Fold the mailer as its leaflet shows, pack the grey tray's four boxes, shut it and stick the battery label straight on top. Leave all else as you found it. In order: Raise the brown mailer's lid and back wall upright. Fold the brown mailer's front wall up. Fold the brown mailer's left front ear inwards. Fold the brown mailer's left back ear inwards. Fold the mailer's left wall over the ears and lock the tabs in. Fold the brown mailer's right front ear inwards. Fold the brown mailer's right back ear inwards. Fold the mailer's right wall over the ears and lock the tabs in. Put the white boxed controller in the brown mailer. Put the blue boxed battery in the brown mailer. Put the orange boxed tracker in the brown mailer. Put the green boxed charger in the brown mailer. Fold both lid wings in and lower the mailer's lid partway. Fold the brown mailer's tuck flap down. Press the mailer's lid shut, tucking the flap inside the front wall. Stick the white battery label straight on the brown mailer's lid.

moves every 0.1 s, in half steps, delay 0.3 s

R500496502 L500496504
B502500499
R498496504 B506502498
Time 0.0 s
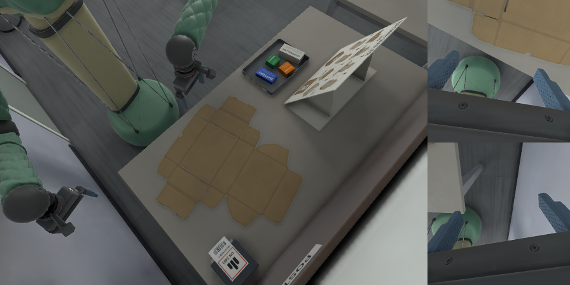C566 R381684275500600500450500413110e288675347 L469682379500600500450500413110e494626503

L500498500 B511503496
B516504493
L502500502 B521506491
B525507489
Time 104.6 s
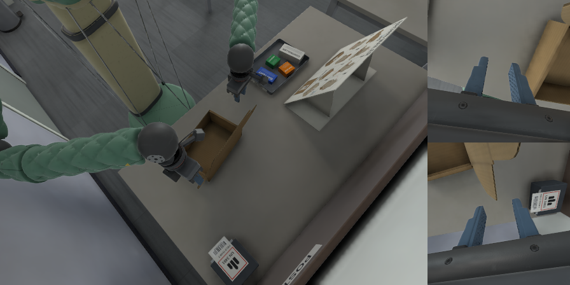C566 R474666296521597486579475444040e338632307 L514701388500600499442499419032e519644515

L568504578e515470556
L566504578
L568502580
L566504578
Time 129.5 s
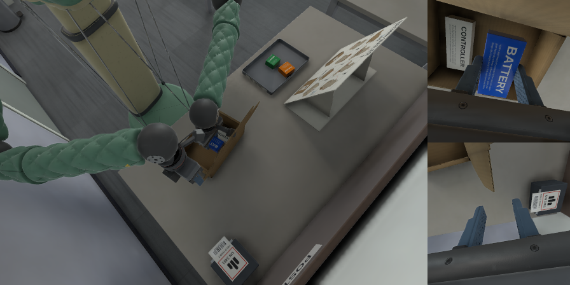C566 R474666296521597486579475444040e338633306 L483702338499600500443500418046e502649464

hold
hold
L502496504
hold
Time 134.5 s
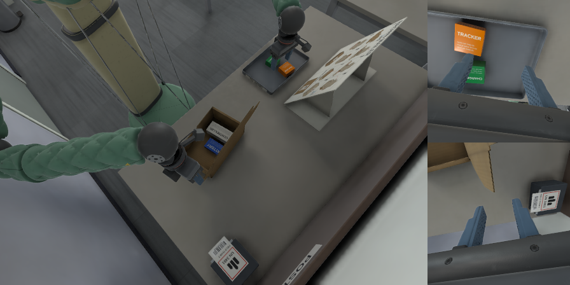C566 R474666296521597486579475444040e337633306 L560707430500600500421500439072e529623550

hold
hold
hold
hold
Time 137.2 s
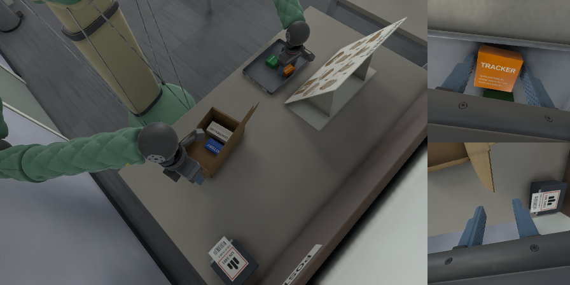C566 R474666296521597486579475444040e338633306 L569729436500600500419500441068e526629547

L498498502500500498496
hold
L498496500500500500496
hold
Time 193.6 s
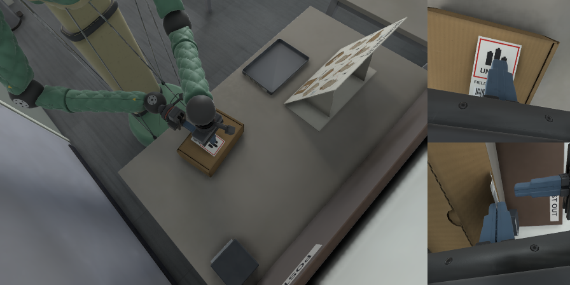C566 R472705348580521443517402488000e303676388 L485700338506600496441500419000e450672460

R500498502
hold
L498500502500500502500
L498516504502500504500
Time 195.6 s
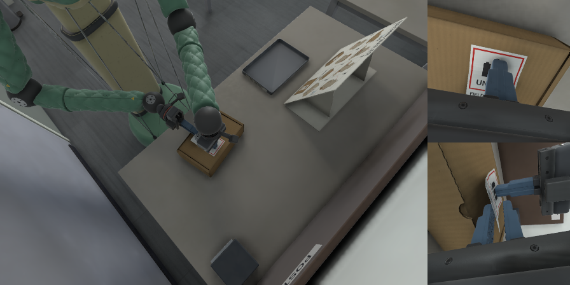C566 R468706350580521443517402488025e301675389 L485712338500600500441500419000e455671460

R406452482 L496476506
R409452476e417442468 L480474518
R414454478e423440470 L463486531
R432462486e442452479 L463500529
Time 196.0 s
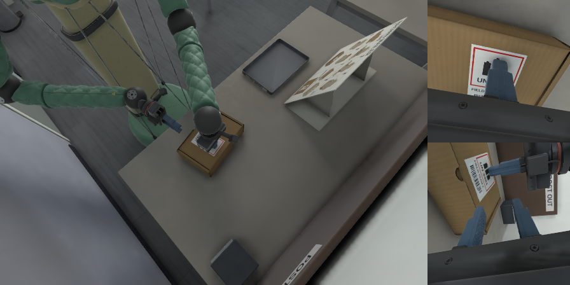C566 R451698351580521443517402487040e285668390 L485710338500600500441500419000e455671459

R450472491 L474510521
R476486495 L488520512
L498522506
L502512502
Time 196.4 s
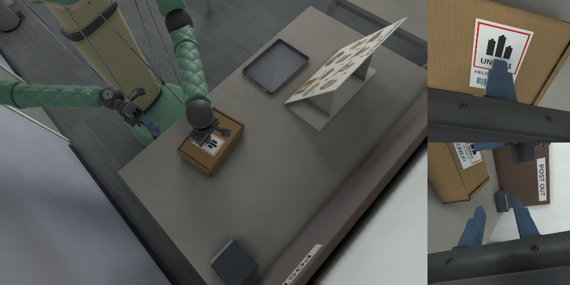C566 R434690347580521444517402487040e268655384 L478709342500600500442500419000e452674464

L500502502
R500498502 L500488502
L494474504
L478474515
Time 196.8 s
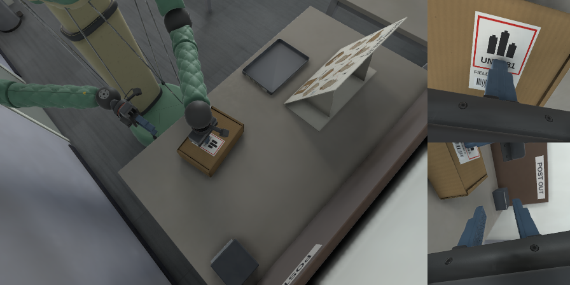C566 R432689346580521443517402487040e265653384 L478712343500600500441500419000e451675465

L461486531
L461500531
L476510521
L488520512
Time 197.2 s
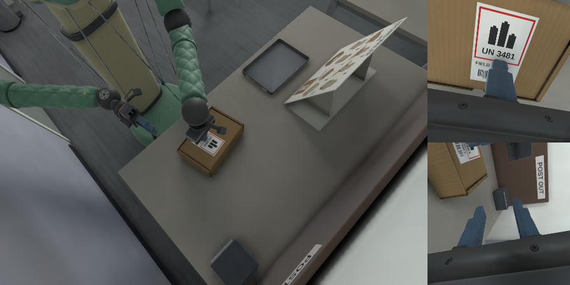C566 R432689346580521443517402487040e265653384 L474708345500600500441500419000e450675466

L498524504
L502514500
L500504502
hold
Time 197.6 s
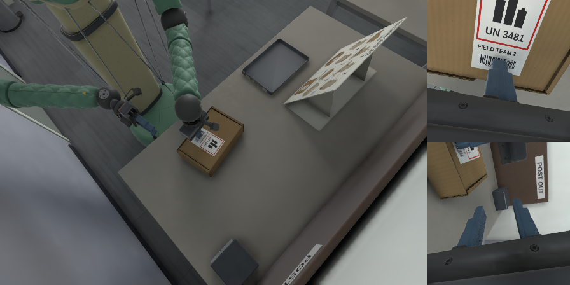C566 R432689346580521443517402488040e265653384 L470712349500600500441500419000e446678471

hold
L500488502498500498500
L502468502496500494540
L506440506492500490500
L512422516488500486500
L519418532486500482500e527502531
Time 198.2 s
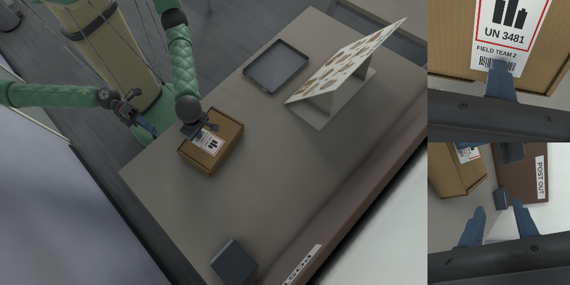C566 R432689346580521443517402487040e265653384 L470712349501600499442500419000e446678471

L527420545486500482500
L533426551488500484500
L531434551488500484500
L523452539490500488500
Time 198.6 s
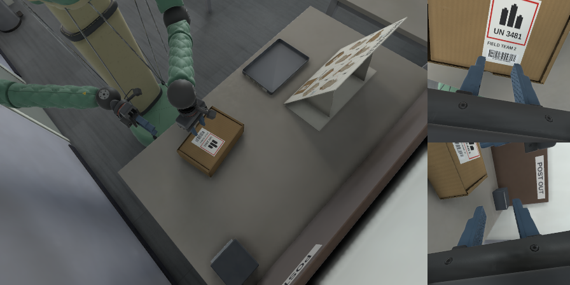C566 R432689346580521443517402488040e265653384 L472697352511599492441500419040e449679476

L515466526494500492500
L508482514
L500492506500500498500
hold
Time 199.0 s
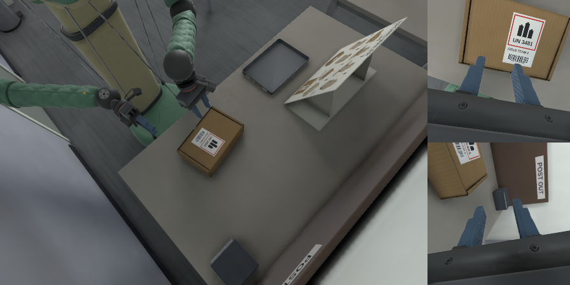C566 R432689346580521443517402488040e265653384 L479683362523596483441499419040e454680486

L500498502
hold
hold
L500498504
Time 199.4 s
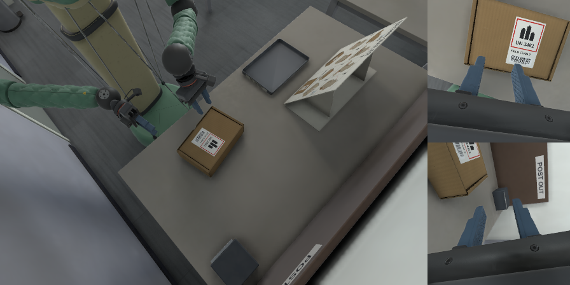C566 R432689346580521443517402487040e265653384 L480681363525595482441500419040e455680488

hold
hold
hold
hold
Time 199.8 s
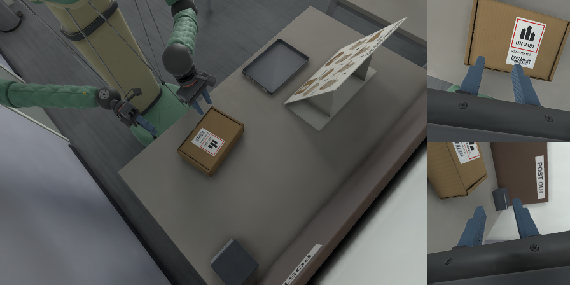C566 R432689346580521443517402488040e265653384 L480681363525595482441500419040e455680488

hold
hold
hold
hold
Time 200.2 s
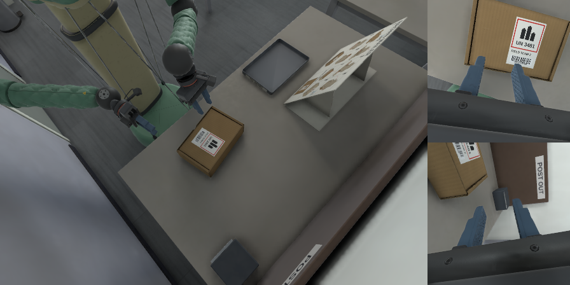C566 R432689346580521443517402487040e265653384 L480681363525595482441500419040e455680488

done
